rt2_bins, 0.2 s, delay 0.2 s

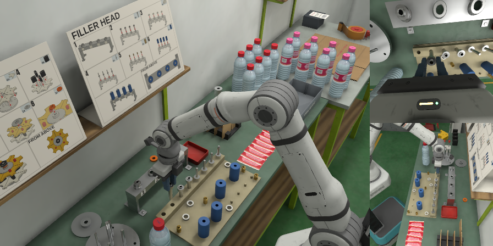R 418 -381 136, 0 0 -100, -79 -61 0, 24. Base. Camera 589 449 1084, -20 -75 -63, -96 27 -1

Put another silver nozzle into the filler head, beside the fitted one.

0 140 99 141 128 128 128 255 128 128 128
